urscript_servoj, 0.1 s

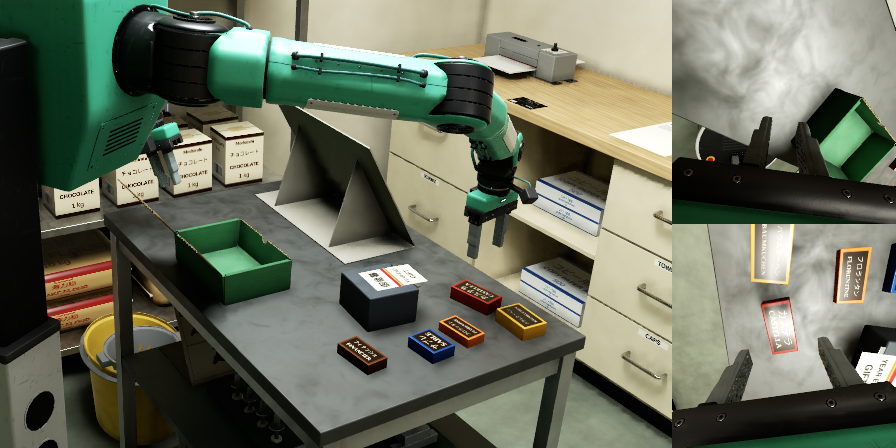R joints 82 64 -113 70 -82 60 114, 586 -597 979, 0 0 -100, -94 33 0, 72. L joints 76 41 -108 100 -94 46 58, 542 123 968, 1 -37 -93, 1 -93 37, 26. Torso joints 842. Base. Camera -1038 -996 1763, 83 37 -42, 43 -90 6
servoj([1.4326, 1.1213, -1.9715, 1.2228, -1.4391, 1.0515, 1.9896]) # right
rq_move(87) # right
servoj([1.3289, 0.7084, -1.8880, 1.7426, -1.6470, 0.8002, 1.0173]) # left
rq_move(194) # left
set_torso([0.842])
set_base([0.000, 0.000, 0.0000])

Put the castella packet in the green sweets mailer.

servoj([1.3434, 1.0617, -1.9642, 1.1367, -1.4102, 0.9850, 1.9582]) # right
set_base([0.000, 0.000, 0.0001])
